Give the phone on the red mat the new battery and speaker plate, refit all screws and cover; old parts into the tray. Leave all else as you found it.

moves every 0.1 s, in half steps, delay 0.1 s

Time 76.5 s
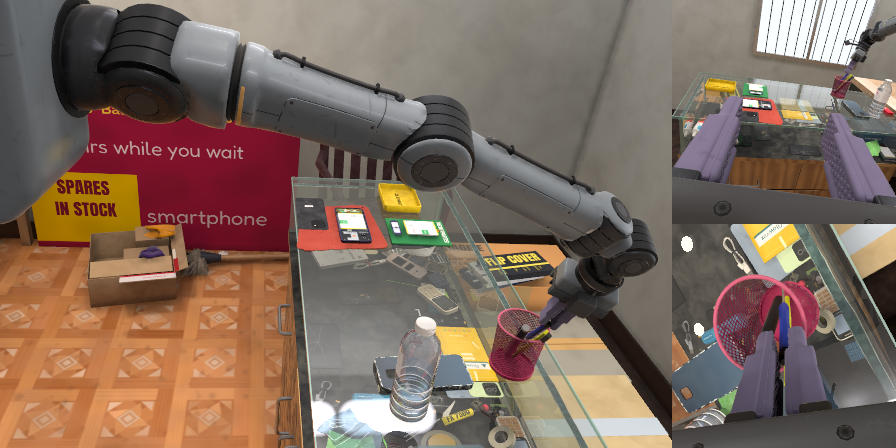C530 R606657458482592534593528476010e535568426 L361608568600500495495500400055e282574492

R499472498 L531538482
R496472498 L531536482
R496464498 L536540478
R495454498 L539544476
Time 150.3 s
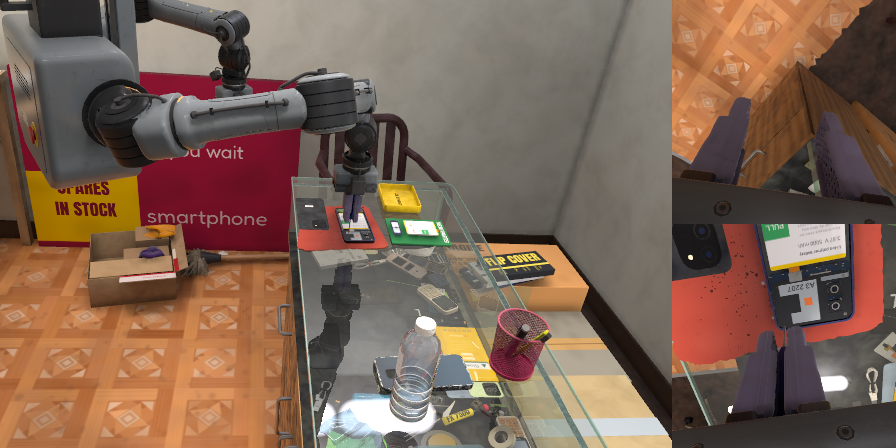C530 R523675562500600500599500516009e503582495 L440667663500600500582500557051e371587682

R513500502499612498500e498492505
R513500502499610498500e501502502
R512500500502612499500e499496503
R512500500502612499500e499498503
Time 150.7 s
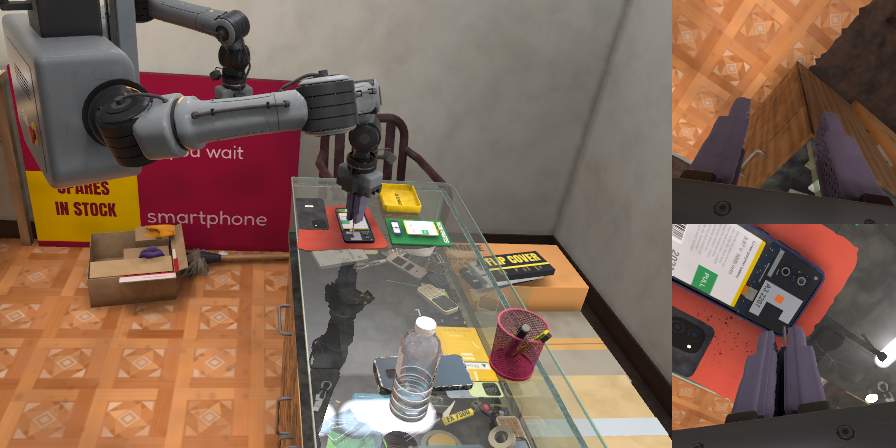C530 R526675562500600500577500436009e503583496 L440667663500600500582500557051e371587682

R512500500500612500500e502508503
R512500500500612500500e501502506
R513500502500610500500e500500504
R513500502500612500500e500502504
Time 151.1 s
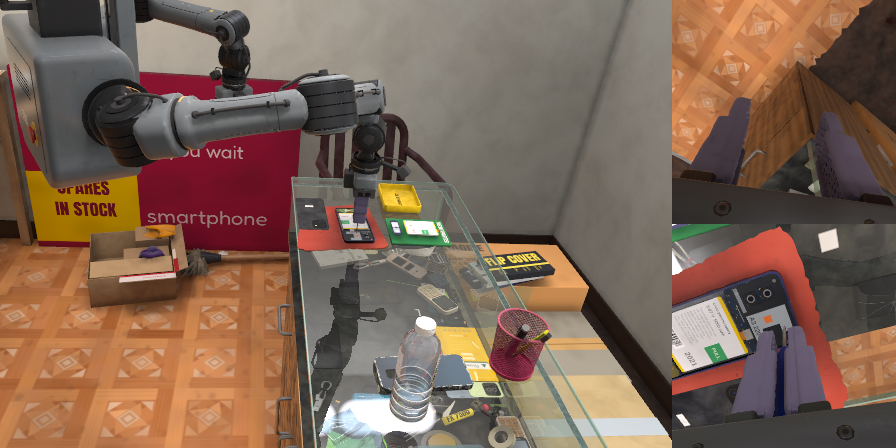C530 R528675562500600500501500400009e503583497 L440667663500600500582500557051e371586682

R512500500500612500500e499498507
R512500500500612500500e500500504
R512500500500612500500e500500504
R512500500500612500500e501504506
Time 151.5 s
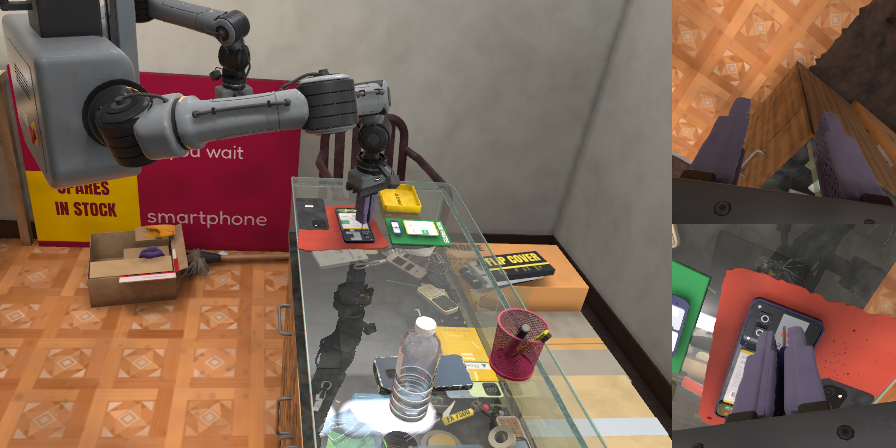C530 R531675562500600500418500443009e503583498 L440667663500600500582500557051e371587682

R512500500500610500500e501504506
R512500500500612500500e500502504
R512500500500612500500e500502504
R512500500500612500500e499498507
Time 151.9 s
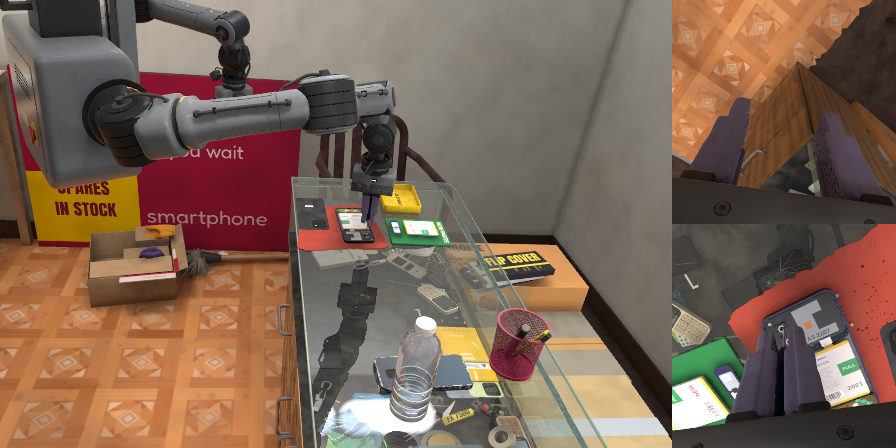C530 R534675562500600500403500525009e503584499 L440667663500600500582500557051e371587682

R511500503500610500500e500502504
R511500503500606500500e500502504
R509504500500594500500e500502504
R506508499500560500500
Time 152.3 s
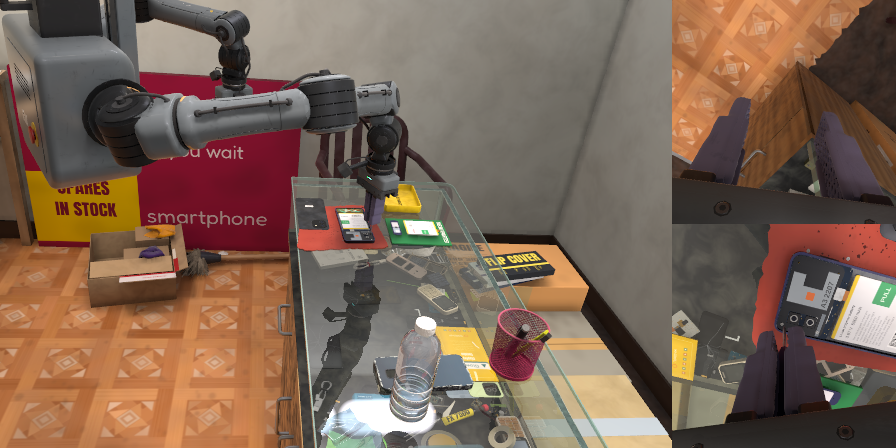C530 R536675563500600500444500583009e503584500 L440667663500600500582500557051e371587682

R503514501500524500500
R501512502500508500500
R500508500
R502506499
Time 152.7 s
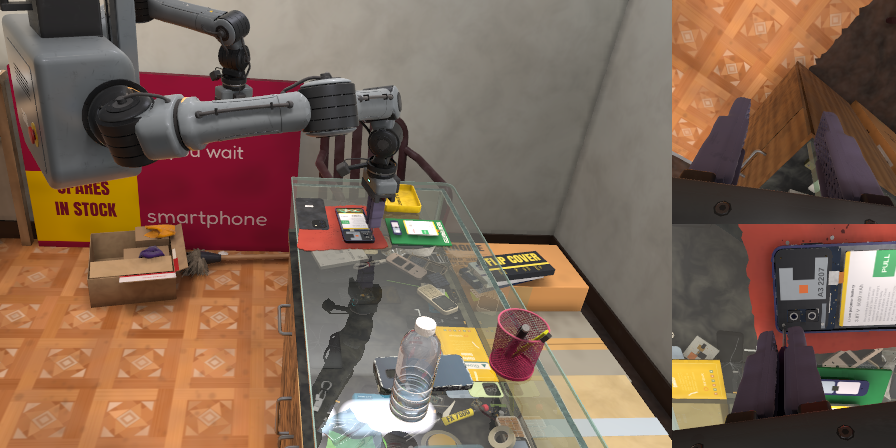C530 R537677563499600500470500595009e504586501 L440667663500600500582500557051e371587682

R502506499
hold
hold
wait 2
R500504500501478497500
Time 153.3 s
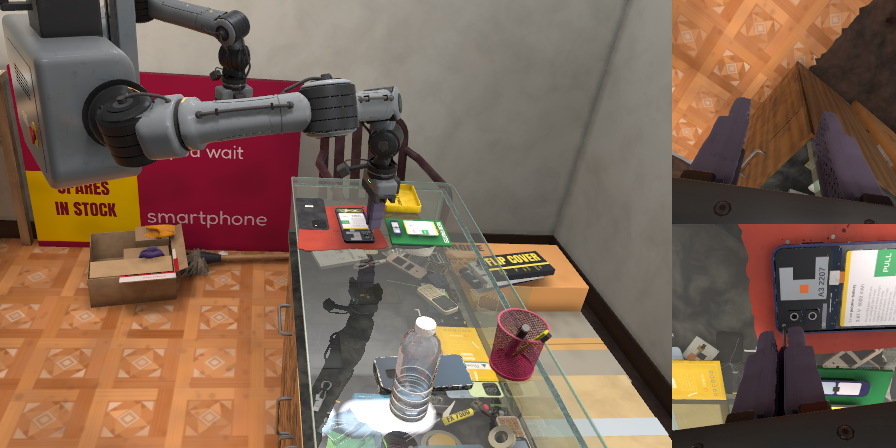C530 R537678563499600500470500595009e504586501 L440667663500600500582500557051e371587682

R499504498501452497500
R501504497500430500500e498486504
R501504497498414501500
R501504497498398501500
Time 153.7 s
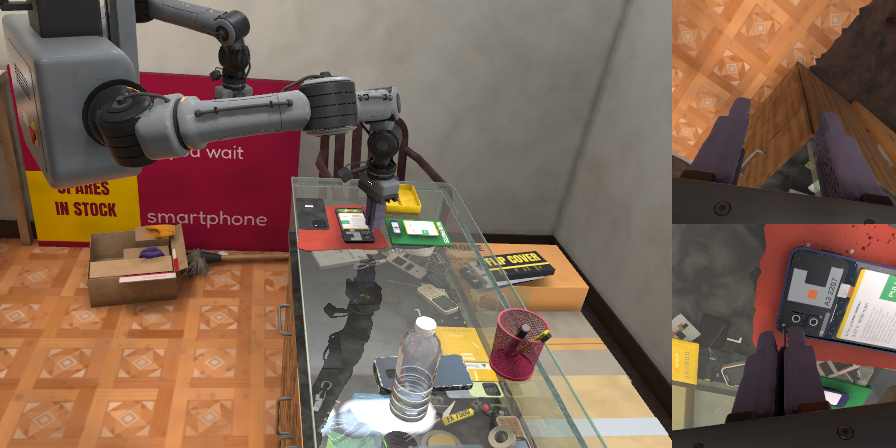C530 R537678563500600500448500586009e503585501 L440667663500600500582500557051e371587682

R499504498500386500500e493478508
R499504498500382500500e496486505
R499504498500382500500
R500504500500382500500e501502502
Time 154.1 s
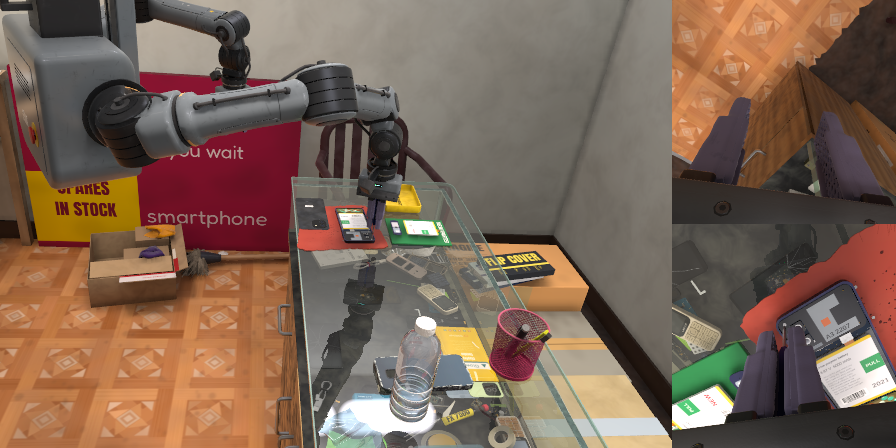C530 R538678562500600500403500523009e502581502 L440667663500600500582500557051e371587682

R500504500499382498500e503508501
R499504498499382498500
R499504498500382500500e502506499
R500504500498380501500
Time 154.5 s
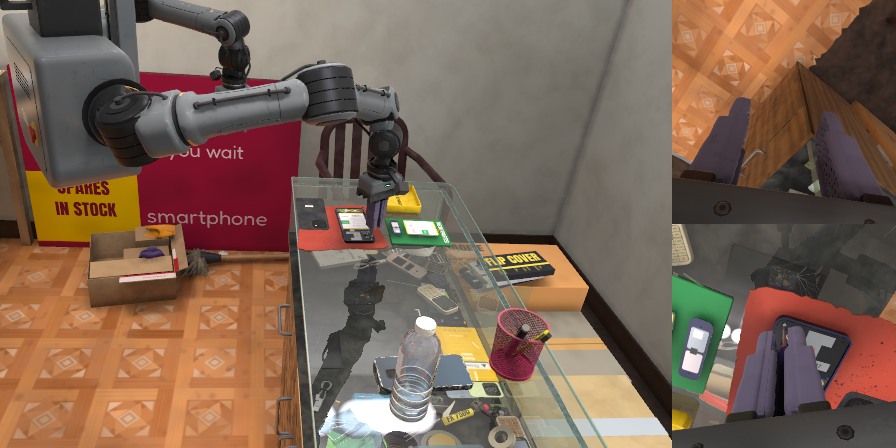C530 R538678562500600500428500430009e502580503 L440667663500600500582500557051e371586682

R498504501498380501500e501504502
R497504499500382500500
R497504499500382500500e500500500
R499504498498382501500e502508499
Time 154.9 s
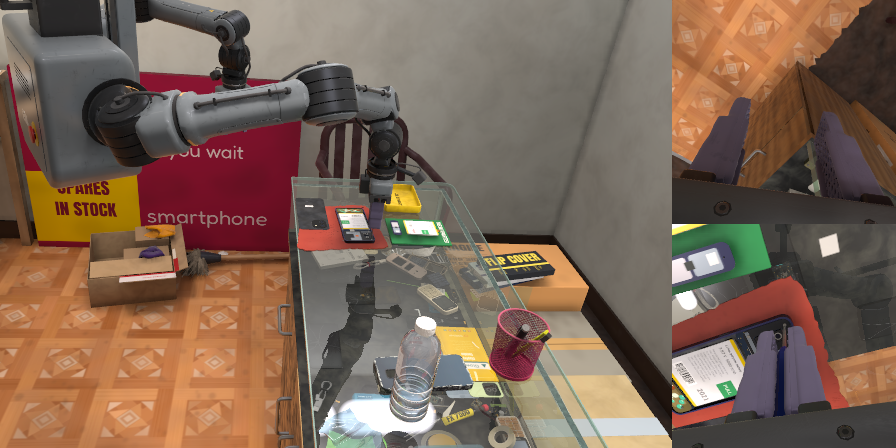C530 R538678563500600500511500401009e502581503 L440667663500600500582500557051e371586682

R497504499498382501500
R497504499500382500500e501502497
R499504498500382500500
R499504498498382501500e500502500
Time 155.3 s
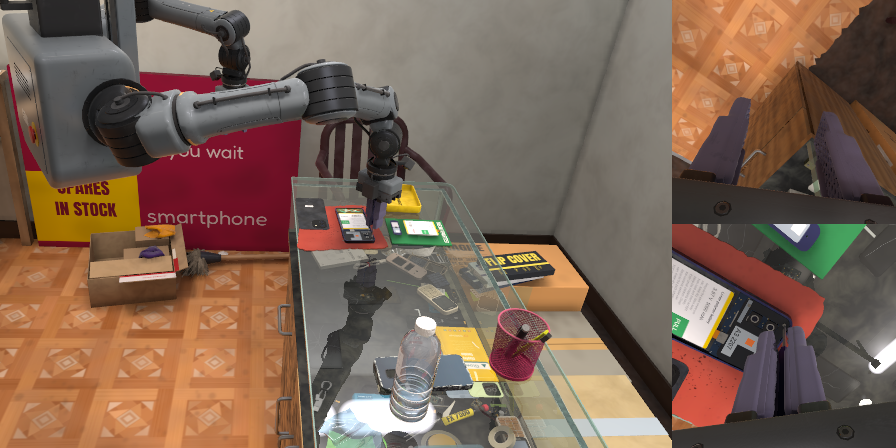C530 R538678563501600500584499446009e502581503 L440667663500600500582500557051e371587682

R499504498498384501500e502508499
R497504499498392501500
R497504499500410500500e501502497
R499504498500446500500
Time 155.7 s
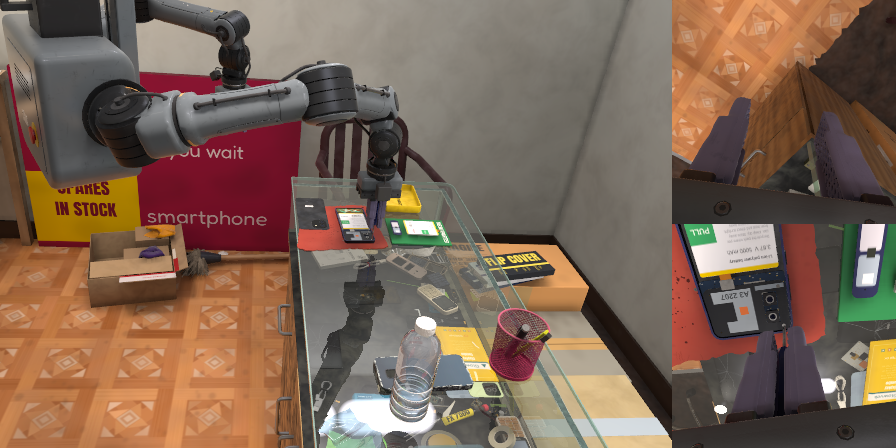C530 R538678563500600500596500530009e502581503 L440667663500600500582500557051e371587682

R499504498
hold
hold
hold
hold
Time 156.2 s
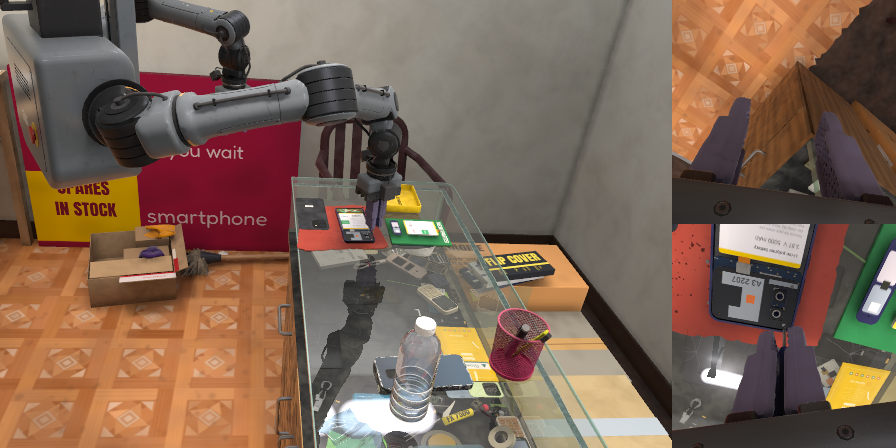C530 R538678563500600500586500551009e502581503 L440667663500600500582500557051e371587682

hold
hold
R499498498
R499492498500508500500
R500492500500550500500
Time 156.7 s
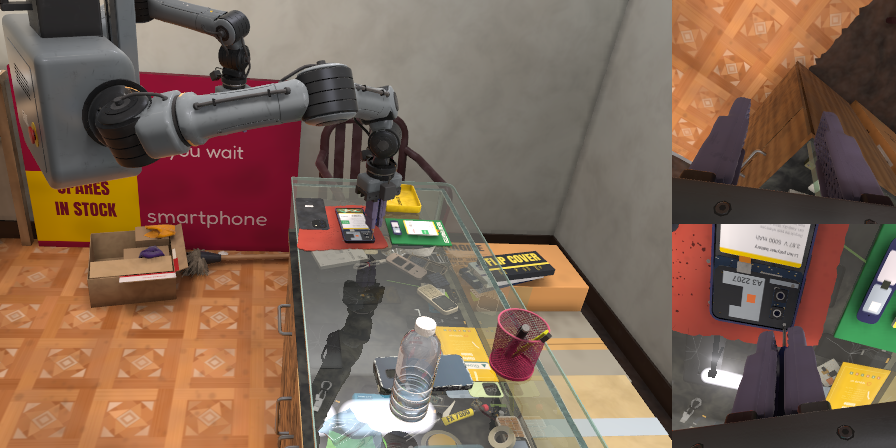C530 R537677563500600500586500550009e502581503 L440667663500600500582500557051e371587682

R502496499500594500500
R500500500501612502500
R501500502500616500500
R502500499500616500500e503512498
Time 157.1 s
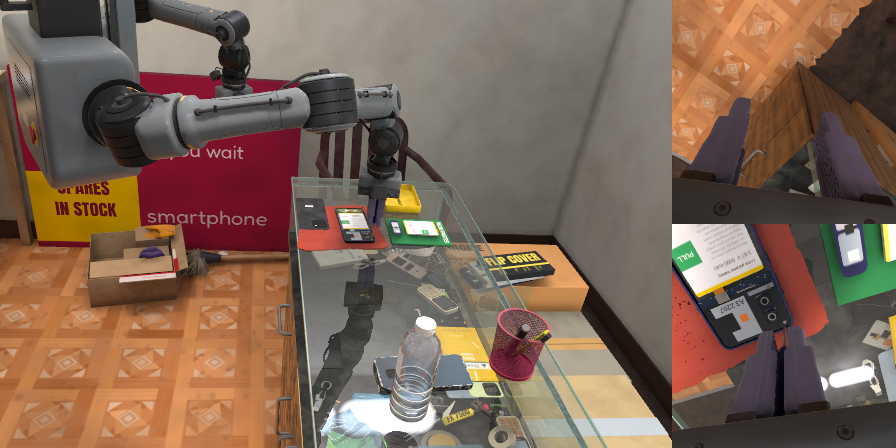C530 R538677563500600500599500483009e503584501 L440667663500600500582500557051e371587682

R502500499500616500500e501502497
R502500499500618500500e499498498
R500500500500618500500e500502500
R500498500500618500500e500500500
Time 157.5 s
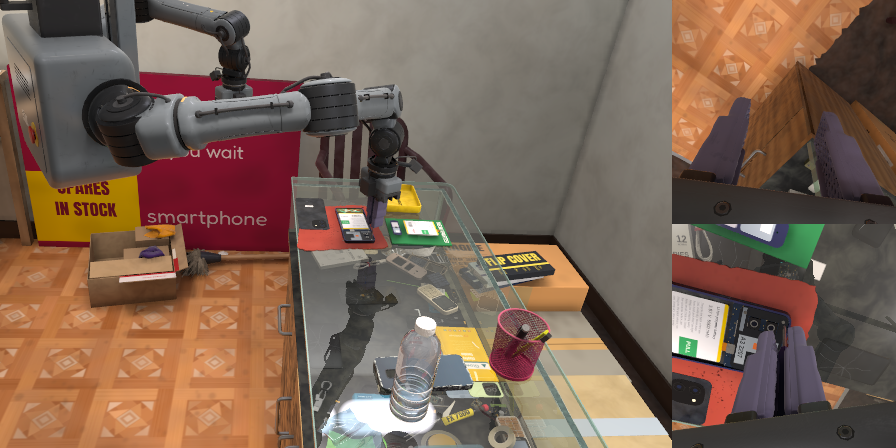C530 R538677562500600500557500418009e504586501 L440667663500600500582500557051e371587682

R500500500500616500500e500498500
R500500500499616498500e499498498
R499500498500618500500e500500500
R499500498500618500500e500500500
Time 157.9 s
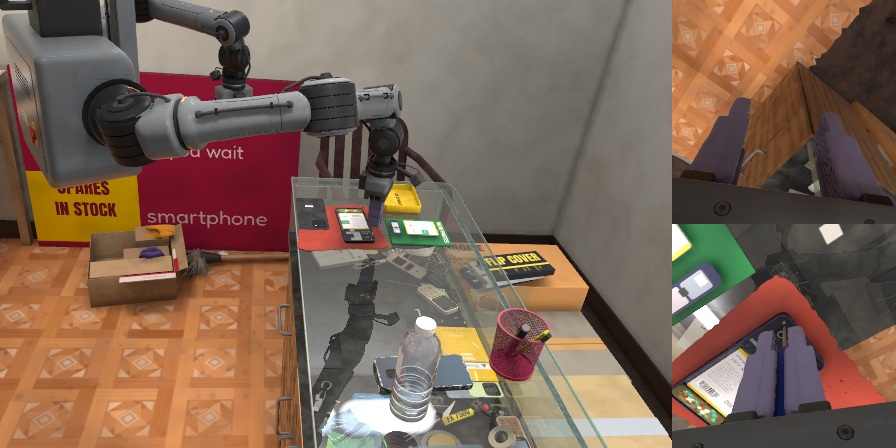C530 R538676562500600500461500408009e504586501 L440667663500600500582500557051e371587682

R500500500500616500500e500500500
R498500501500616500500e500500500
R499500498500618500500e500500500
R500500500500618500500e499498498
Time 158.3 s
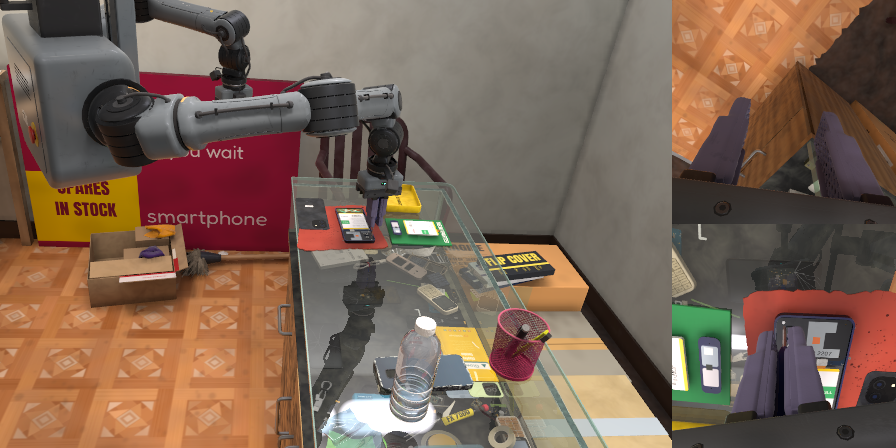C530 R538676562500600500407500463009e504586501 L440667663500600500582500557051e371587682

R500500500500618500500e499498498
R498500501500616500500
R498502501500616500500e500500500
R500504500500616500500
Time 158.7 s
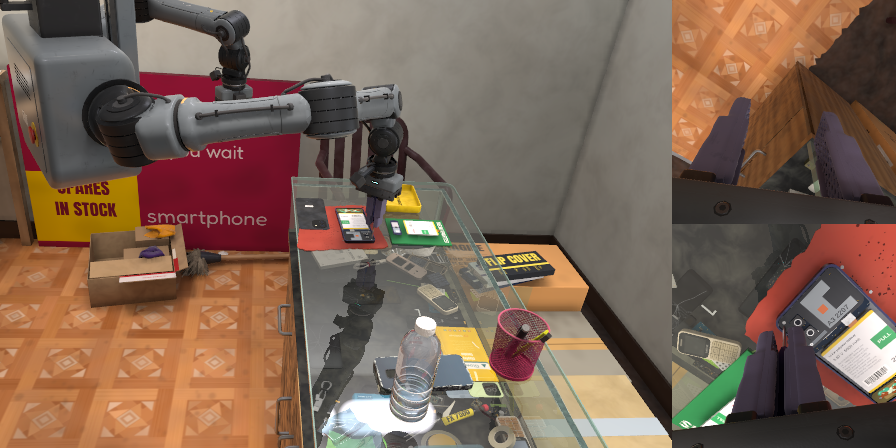C530 R537676562500600500413500550009e504587501 L440667663500600500582500557051e371587682

R500502500500608500500
R499504498500568500500
R500504500
R500506500
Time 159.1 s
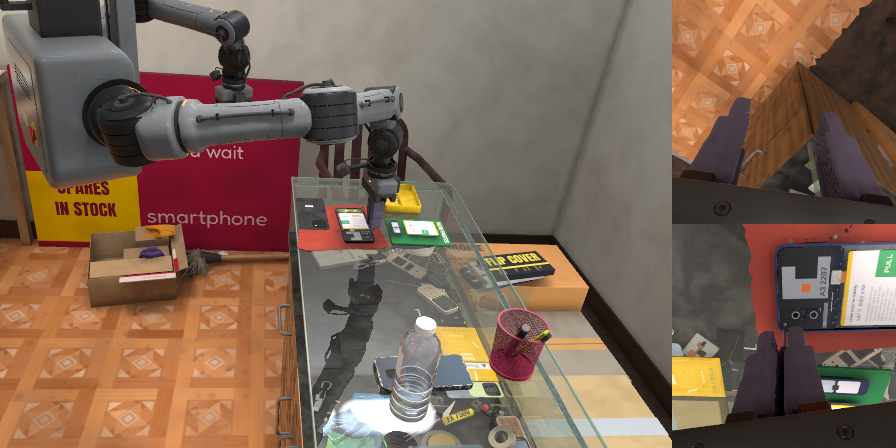C530 R537677562500600500470500595009e504589500 L440667663500600500582500557051e371587682

R500506500500496500500e499496503
R500504500500478500500e498490501
R500504500500456500500
R500504500500432500500
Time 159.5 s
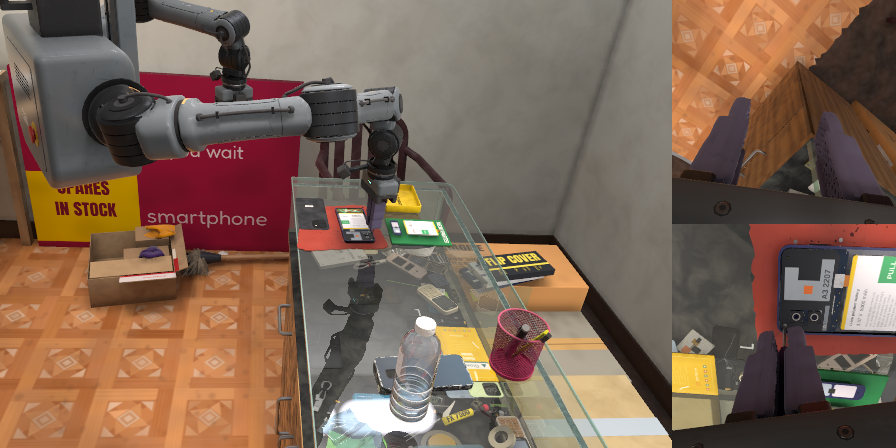C530 R537678562500600500459500591009e504588500 L440667663500600500582500557051e371586682

R500504500500414500500
R500504500500398500500e496482505
R500504500500386500500
R499504498500380500500
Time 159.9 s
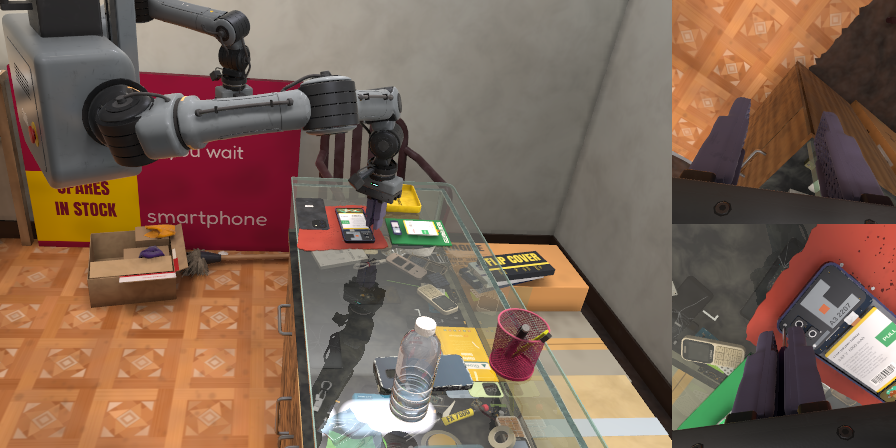C530 R538678562500600500416500555009e504585501 L440667663500600500582500557051e371587682

R499504498500380500500
R499504498500382500500
R500504500500382500500
R500504500497380499500e498494508
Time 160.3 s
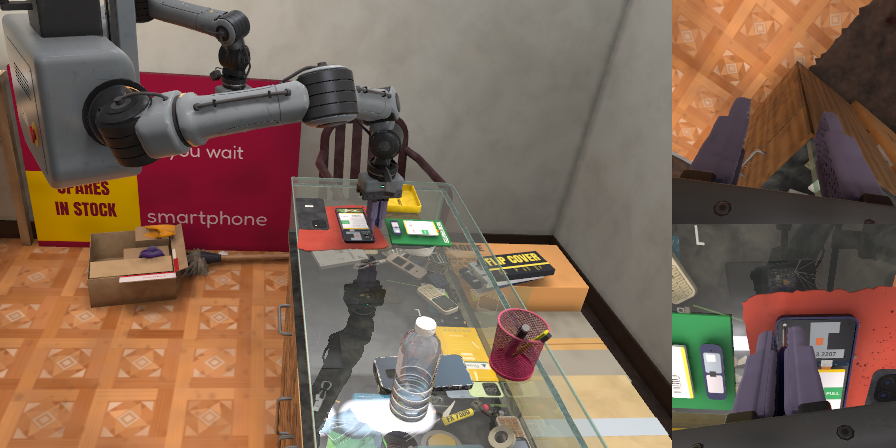C530 R538678562500600501409500458009e503582502 L440667663500600500582500557051e371587682

R498504501497380499500e501504502
R497504499500382500500e502508496
R499504498501382502500
R499504498500380500500e500500500
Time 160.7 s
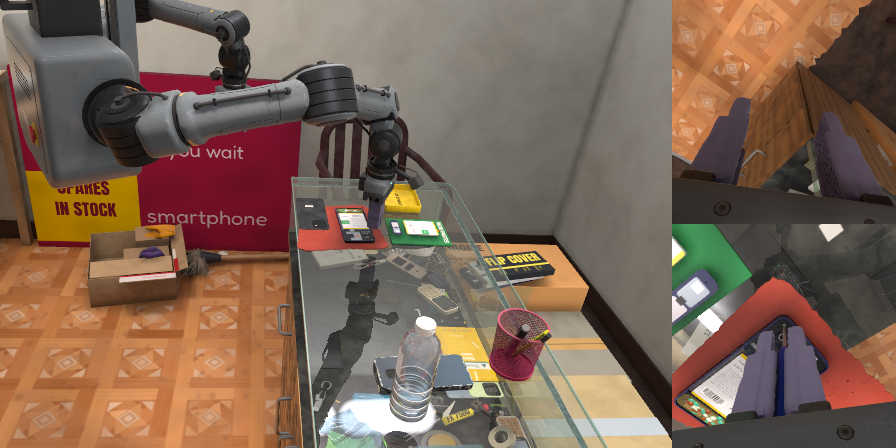C530 R538678563500600500476500403009e503581503 L440667663500600500582500557051e371586682

R498504501500380500500e502506499
R497504499498382501500e502506499
R497504499498382501500
R499504498500382500500e500500500
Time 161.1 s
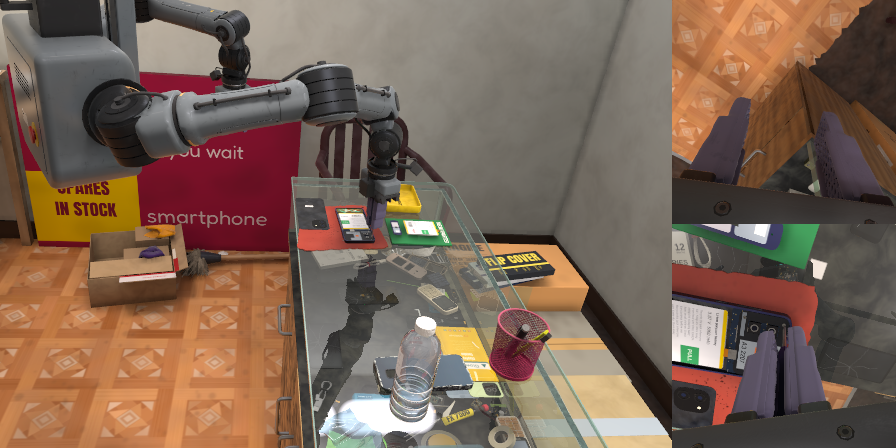C530 R538678563500600500553500415009e503581503 L440667663500600500582500557051e371587682

R499504498500380500500e502506499
R499504498500380500500
R499504498498382501500e499498503
R497504499498392501500e503512498
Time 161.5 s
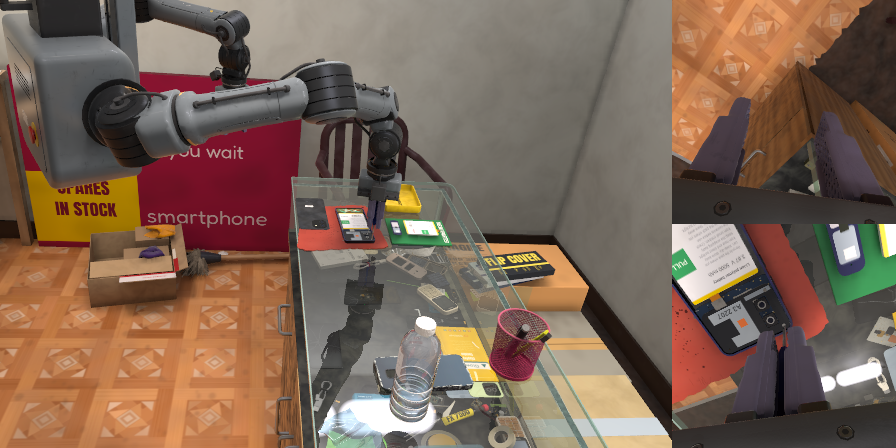C530 R538678563500600500600500499009e502580503 L440667663500600500582500557051e371587682

R497504499500410500500
R499504498500446500500
R499504498500480500500
hold
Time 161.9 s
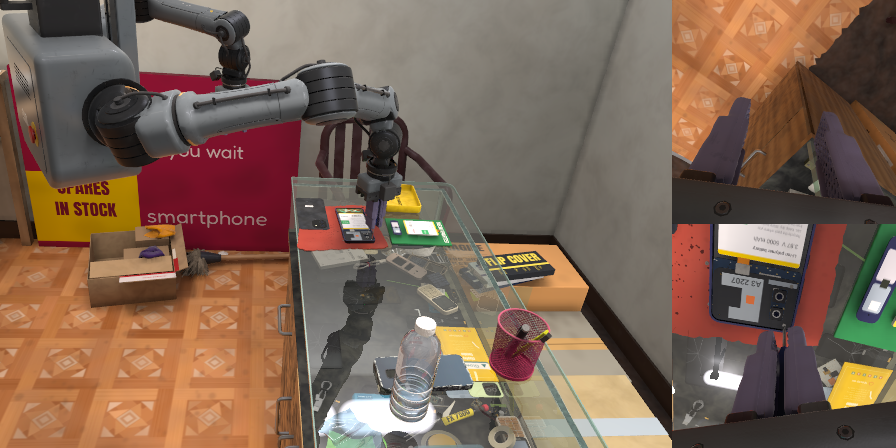C530 R537678563500600500586500551009e502581503 L440667663500600500582500557051e371586682

hold
hold
hold
hold
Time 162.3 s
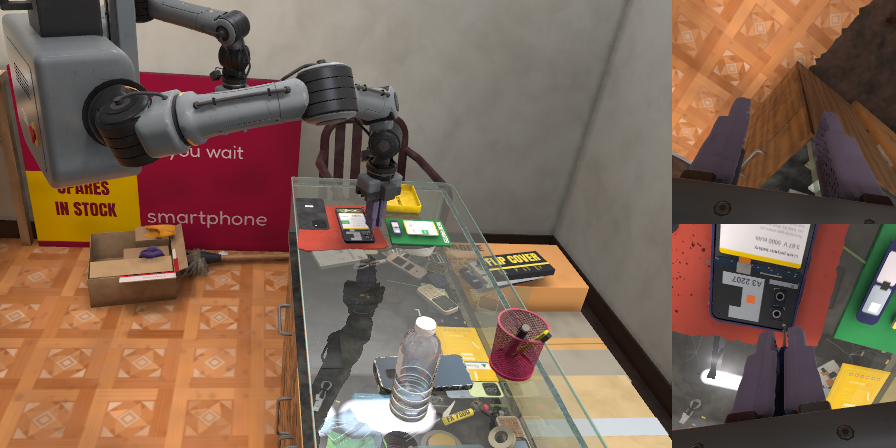C530 R538678563500600501586500551009e502581503 L440667663500600500582500557051e371586682

R499498498
R499492498498508501500
R500492500500550500500
R503496501500594500500
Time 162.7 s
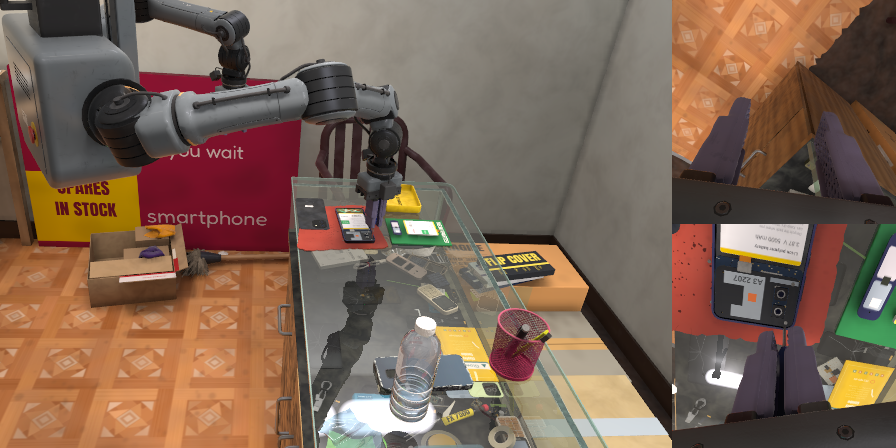C530 R537677562500600500587500549009e502580503 L440667663500600500582500557051e371587682

R502500499500614500500
R500500500500616500500
R500500500500616500500
R502500499500616500500e500502500
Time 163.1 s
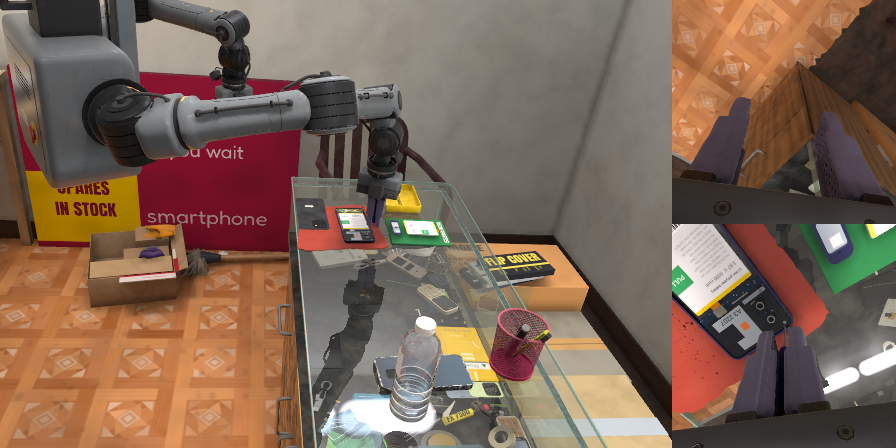C530 R538677563500600500592500461009e504585501 L440667663500600500582500557051e371586682

R502500499500616500500
R500498500500616500500e499496503
R499500498500618500500
R500500500499618498500e499496503
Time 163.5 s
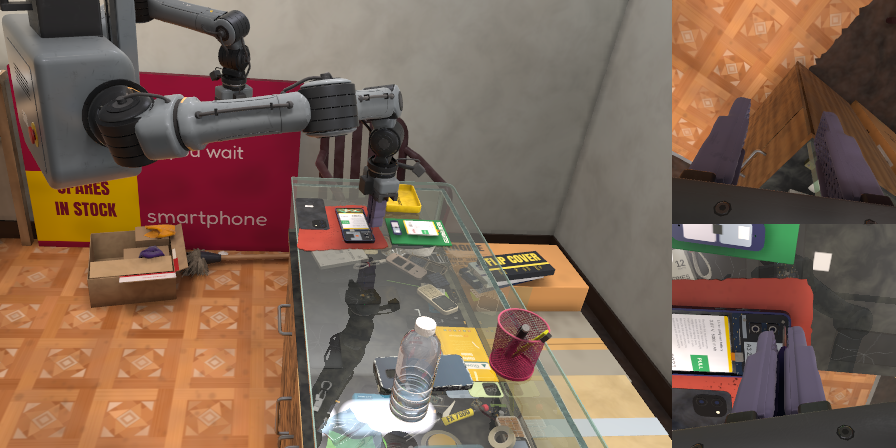C530 R538676562500600500527500404009e504586501 L440667663500600500582500557051e371587682

R501502497500618500500
R500498500500616500500e499496503
R499500498500616500500
R498498501500618500500e499496503
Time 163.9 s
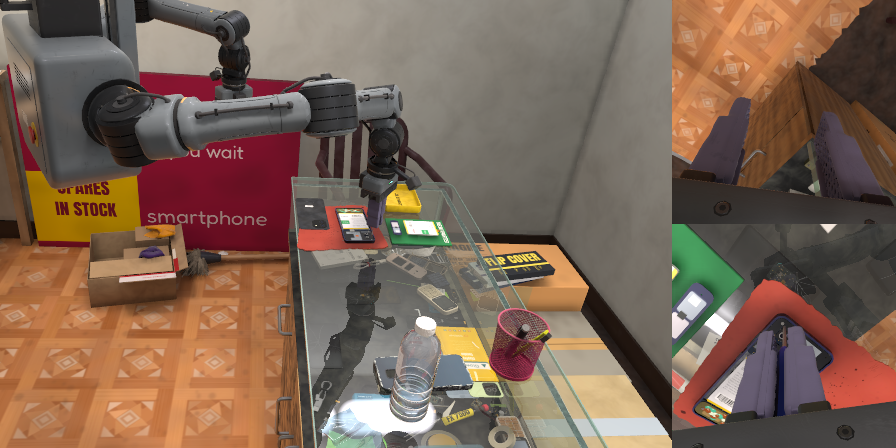C530 R538677562500600500451500413009e504586501 L440667663500600500582500557051e371587682

R499502498500618500500
R500500500500616500500e499496503
R500500500500616500500
R498498501500618500500e499496503
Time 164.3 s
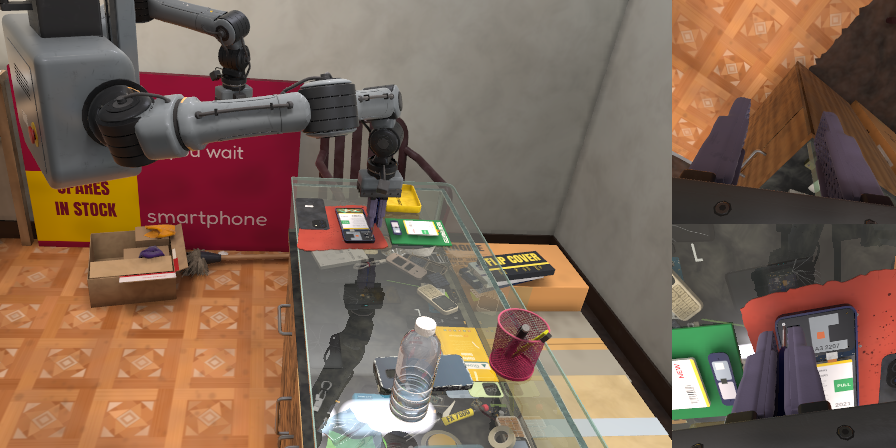C530 R538676562500600500400500495009e504586501 L440667663500600500582500557051e371587682

R499502498500618500500e499496498
R500502500502616499500e500496500
R500504500502616499500
R499502503500608500500e502510499
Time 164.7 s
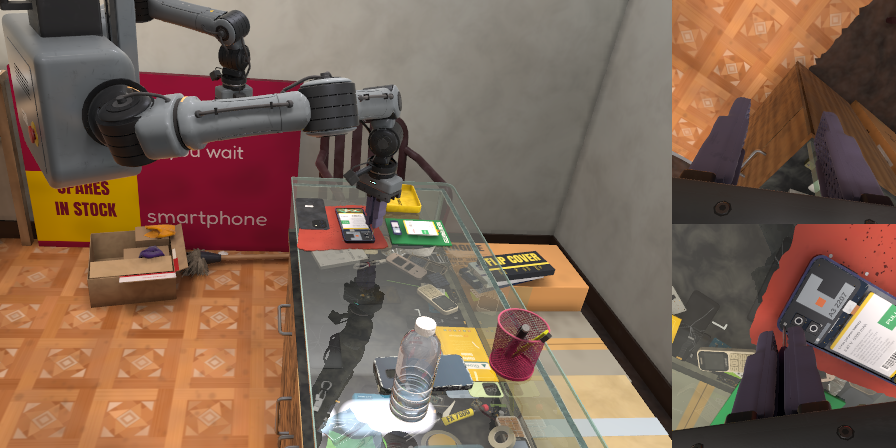C530 R537677562500600500434500575009e504586501 L440667663500600500582500557051e371586682

R498504501500568500500
R500504500500524500500
R502506499
R500504500500496500500
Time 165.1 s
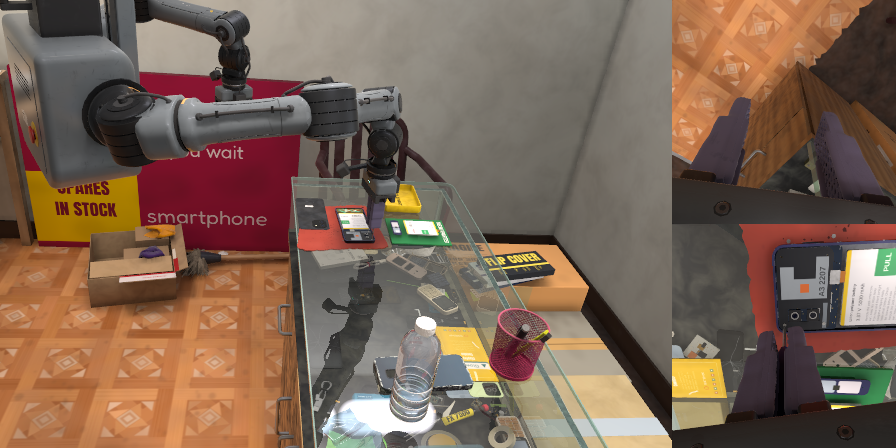C530 R537678562500600500471500596009e504588500 L440667663500600500582500557051e371587682

R500504500500476500500
R500504500500454500500
R499504498500432500500
R499504498500414500500
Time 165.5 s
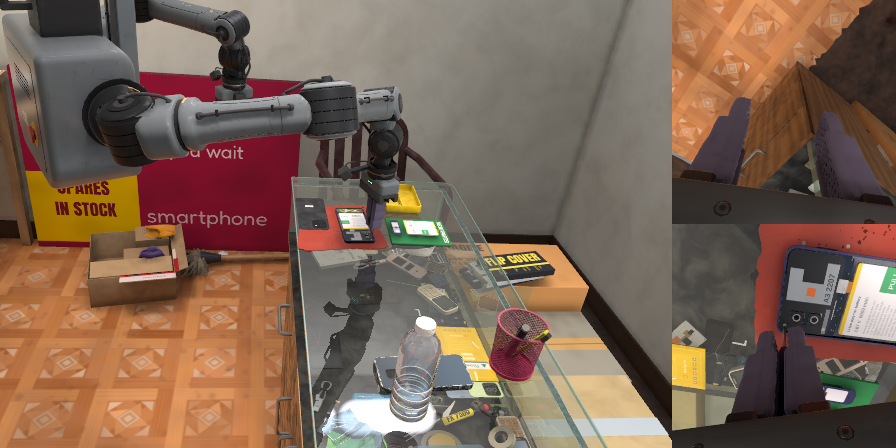C530 R537678562500600500454500589009e504587501 L440667663500600500582500557051e371587682

R499504498500398500500e496482505
R499504498500386500500
R500504500500382500500
R500504500498380501500
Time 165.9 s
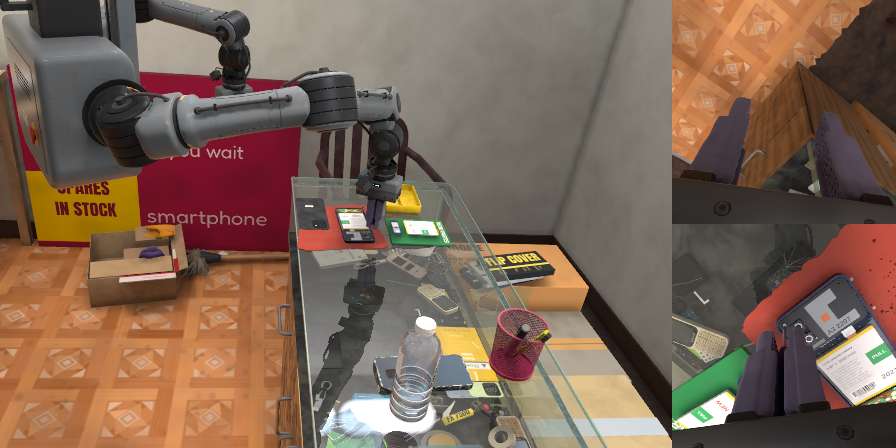C530 R538678562500600501403500524009e503584501 L440667663500600500582500557051e371587682

R500504500497380499500
R499504498499382498500e498492504
R499504498500382500500e502504499
R499504498500380500500
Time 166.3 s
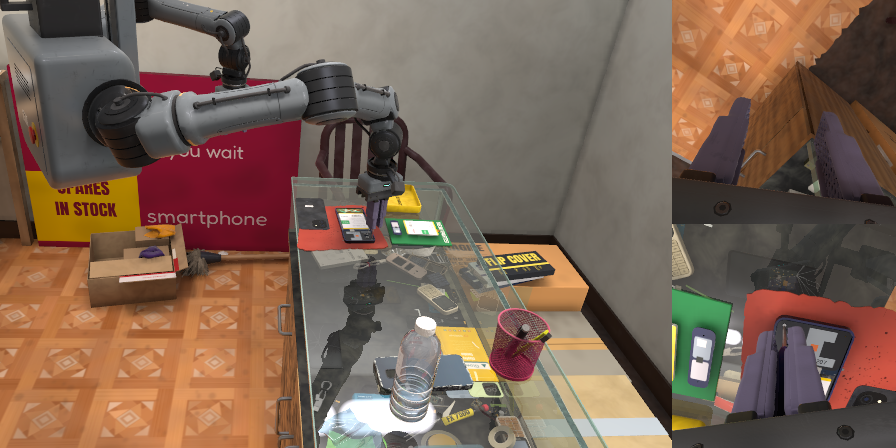C530 R538678562500600500415500448009e502581503 L440667663500600500582500557051e371587682

R500504500500380500500e501502502
R500504500498380501500
R500504500498380501500e501504502
R497504499500382500500e502508496
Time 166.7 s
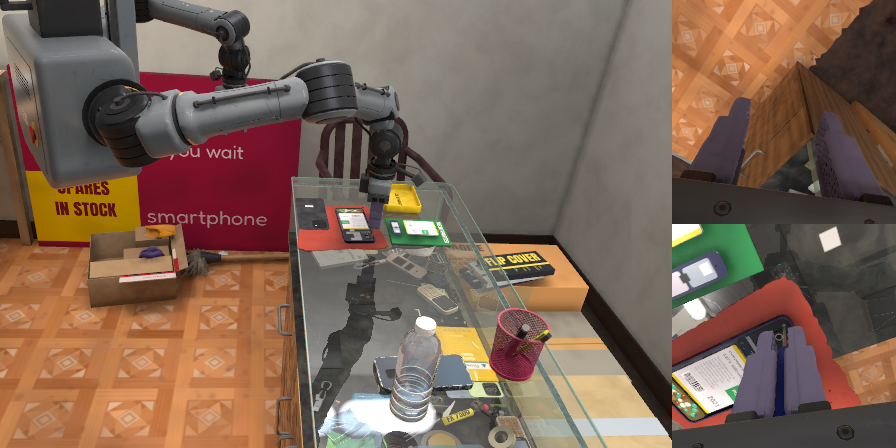C530 R538678563500600500499500400009e502580503 L440667663500600500582500557051e371587682

R497504499500382500500
R497504499500380500500e502504499
R497504499498380501500
R499504498498382501500e501504502
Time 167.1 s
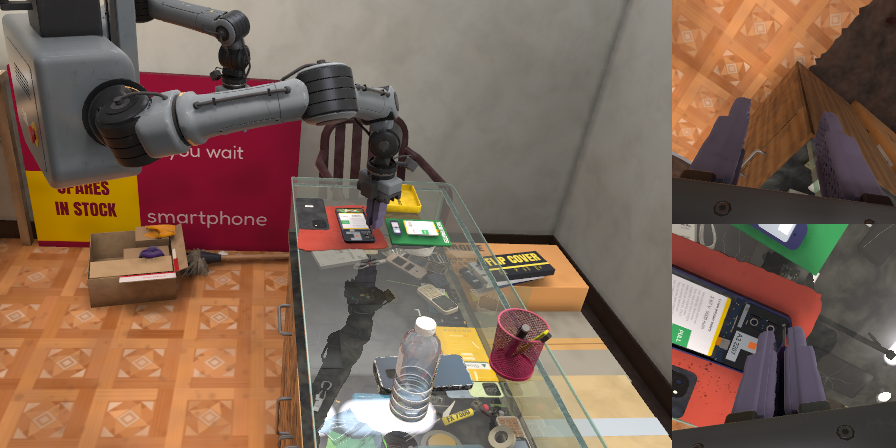C530 R538678563501600500570500429009e502581503 L440667663500600500582500557051e371587682

R499504498498382501500
R499504498500382500500e501504497
R499504498500392500500e502508496
R499504498498408501500
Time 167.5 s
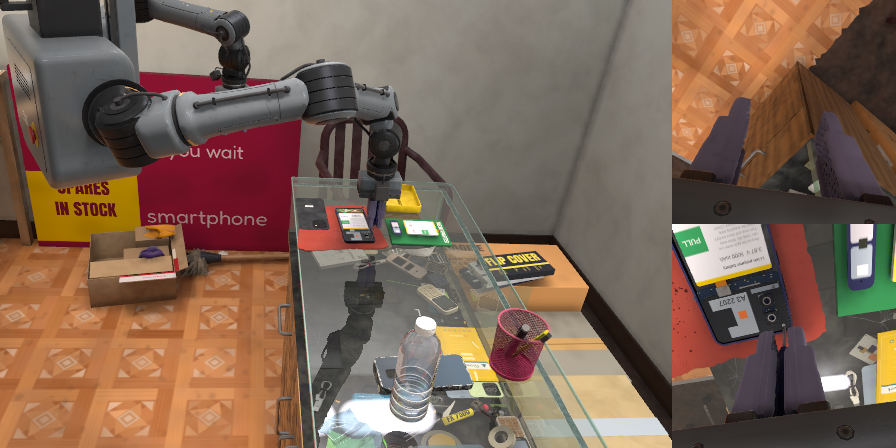C530 R538678563501600500598499520009e502581503 L440667663500600500582500557051e371587682

R499504498498446501500e501504502
R499504498500482500500
hold
hold
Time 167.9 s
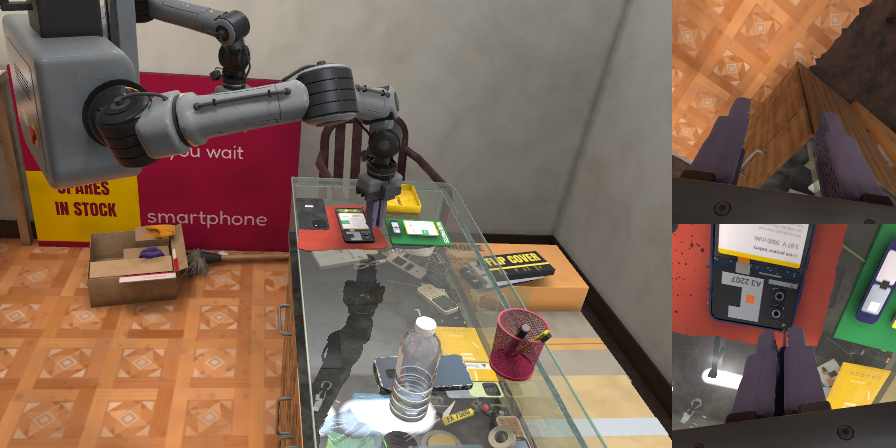C530 R538678563500600500586500551009e502581503 L440667663500600500582500557051e371587682

hold
hold
hold
hold
R499498498
